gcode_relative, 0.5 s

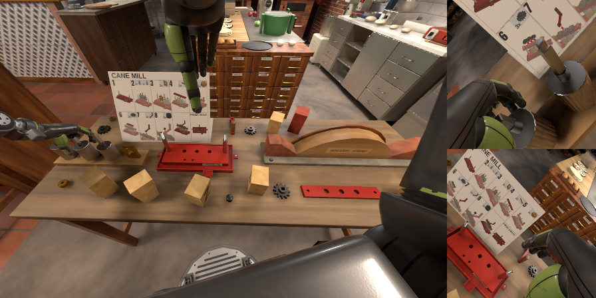R 360 -23 1192, 0 0 -100, 100 0 0, 96, tips 15 -12 123, 21 106 124, 4 106 125, -13 107 122, -28 104 102. L 608 431 880, 1 1 -100, -87 49 0, 67, tips 15 -6 124, 24 -88 125, 6 -88 125, -10 -40 66, -22 -39 60. Base. Camera 98 -16 1320, 64 -15 -76, -23 -97 0

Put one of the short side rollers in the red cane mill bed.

T2 G91 G1 X0.0 Y0.0 Z0.0 A0.0 B0.0 C0.0 S48.2
T2 M100 (thumb) 0.1 -6.6 0.0
T2 M100 (index) 0.0 8.3 0.0
T2 M100 (middle) 0.6 8.0 0.0
